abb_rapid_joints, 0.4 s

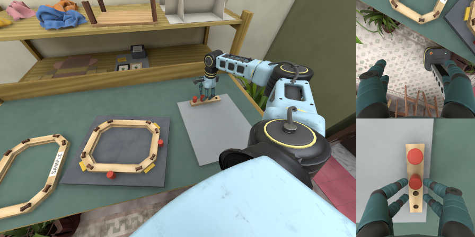R joints 71 77 -81 76 88 -80 23, 456 -531 923, 0 0 -100, 91 -41 0, 28, tips 19 -22 131, 19 22 131, -19 23 131, -19 -22 131. L joints 101 95 -80 126 -78 107 -58, 332 381 1103, 0 0 -100, 0 -100 0, 112, tips 19 66 131, 19 -66 131, -19 -66 131, -19 66 131. Torso joints 735. Base. Head -39 52. Camera 112 -47 1428, 48 -39 -79, -62 -78 0
T_ROB_R: MoveAbsJ [71.1,77.0,-80.9,75.9,88.2,-79.9,23.0], vmax, fine, tool0;
T_ROB_R: g_MoveTo 28.5;
T_ROB_R: Set_thumb [19.0,-22.2,130.8];
T_ROB_R: Set_index [18.6,22.4,130.6];
T_ROB_R: Set_middle [-18.6,23.2,130.7];
T_ROB_R: Set_ring [-18.6,-22.4,130.8];
T_ROB_L: MoveAbsJ [100.7,95.3,-79.9,125.9,-78.3,107.3,-57.7], vmax, fine, tool0;
T_ROB_L: g_MoveTo 111.7;
T_ROB_L: Set_thumb [18.6,66.1,131.0];
T_ROB_L: Set_index [18.6,-66.1,131.1];
T_ROB_L: Set_middle [-18.6,-66.1,131.1];
T_ROB_L: Set_ring [-18.6,66.1,131.0];
Set_torso [734.9];
Set_base [0.0,0.0,0.0];
Set_head [-38.6,51.7];

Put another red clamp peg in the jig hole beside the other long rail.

T_ROB_R: MoveAbsJ [71.2,77.1,-80.8,76.0,88.2,-80.0,23.0], vmax, fine, tool0;
T_ROB_R: g_MoveTo 22.8;
T_ROB_R: Set_thumb [19.0,-20.7,130.9];
T_ROB_R: Set_index [18.6,20.0,130.8];
T_ROB_R: Set_middle [-18.6,15.2,130.8];
T_ROB_R: Set_ring [-18.6,-16.0,130.8];
Set_base [0.0,0.1,0.0];
